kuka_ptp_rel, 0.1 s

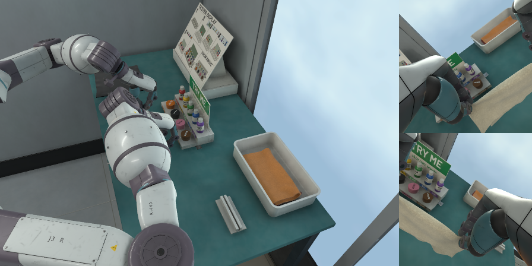R joints 119 35 -86 129 55 -92 88, 608 21 211, 0 0 -100, 100 9 0, 2, tips 20 43 153, 31 62 155, 6 68 151. L joints 83 61 -44 135 55 -91 56, 608 224 215, 1 0 -100, -100 8 -1, 0, tips 22 -46 152, 29 -57 153, 7 -57 153. Torso joints 408. Base. Camera 457 -675 968, 28 65 -70, 93 -36 4

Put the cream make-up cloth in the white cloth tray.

R: PTP_REL {A1 0.21, A2 1.76, A3 0.03, A4 0.59, A5 0.26, A6 0.70, A7 -0.92}
R: GRIP(0.0)
L: PTP_REL {A1 0.97, A2 -1.97, A3 -0.72, A4 -0.10, A5 -0.61, A6 -1.60, A7 0.88}
